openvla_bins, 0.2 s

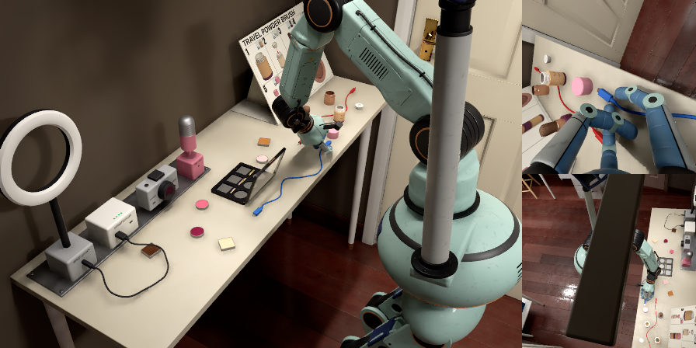R 201 -97 1682, 50 30 81, -52 86 0, 28, tips 0 28 102, 17 9 146, -16 10 146. Base. Camera 1084, 0 -80 -60

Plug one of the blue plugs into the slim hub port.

128 130 131 128 128 128 52 128 128 128 128 128 128 128 128 128 128 128 128
